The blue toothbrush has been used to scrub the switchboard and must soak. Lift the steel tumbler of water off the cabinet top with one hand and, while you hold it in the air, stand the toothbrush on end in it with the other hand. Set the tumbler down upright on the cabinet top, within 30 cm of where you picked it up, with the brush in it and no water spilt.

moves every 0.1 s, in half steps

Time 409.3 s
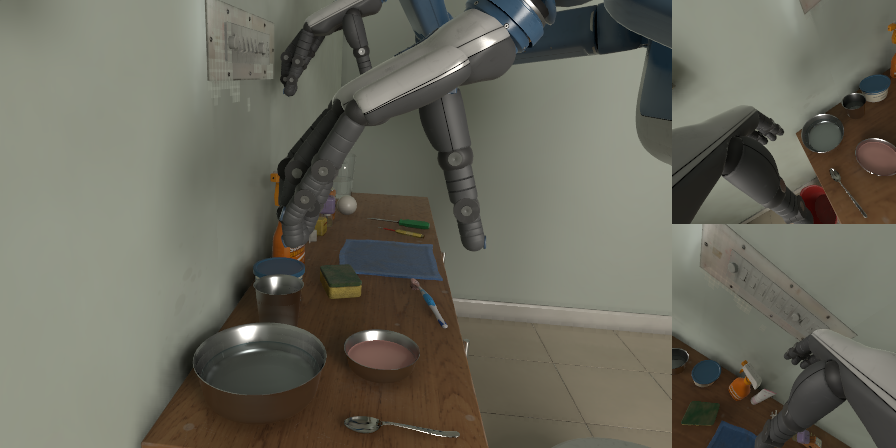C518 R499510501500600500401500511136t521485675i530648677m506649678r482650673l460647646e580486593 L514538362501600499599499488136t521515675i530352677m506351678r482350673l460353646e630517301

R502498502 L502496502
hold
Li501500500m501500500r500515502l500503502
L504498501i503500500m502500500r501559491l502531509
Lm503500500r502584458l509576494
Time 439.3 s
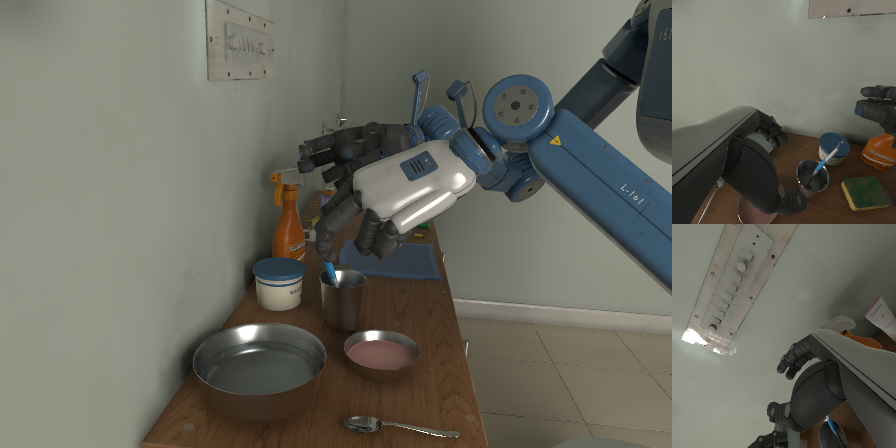C518 R499535458457507410413526543055t521528677i534605678m509605678r486558594l470556585e625563574 L514563424478585547590500543097t521493677i534375678m509375678r486443593l470445584e632567346

hold
hold
hold
hold
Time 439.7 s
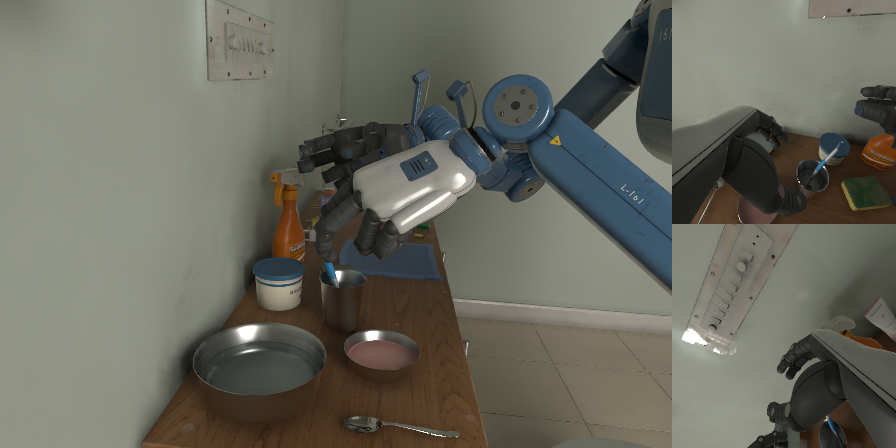C518 R499535458457507410413526543055t521528677i534605678m509605678r486558594l470556585e625563574 L514563424478585547590500543097t521493677i534375678m509375678r486443593l470445584e632567346

done
